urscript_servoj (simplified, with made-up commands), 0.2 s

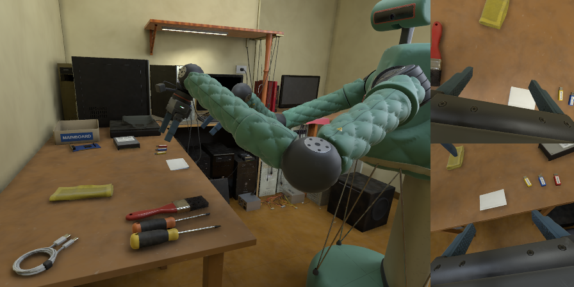R joints 61 5 -64 102 -144 79 35, 743 306 915, 50 50 -71, 71 -71 0, 110. L joints 53 64 -40 106 -127 102 71, 784 557 942, 31 31 -90, 70 -71 0, 110. Torso joints 567. Camera 279 1267 1161, 39 -88 -28, -91 -42 3
right: servoj([1.0613, 0.0822, -1.1199, 1.7802, -2.5165, 1.3820, 0.6171])
right: rq_move(0)
left: servoj([0.9175, 1.1147, -0.6901, 1.8531, -2.2251, 1.7792, 1.2368])
left: rq_move(0)
set_torso([0.567])

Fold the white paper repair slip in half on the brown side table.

halt
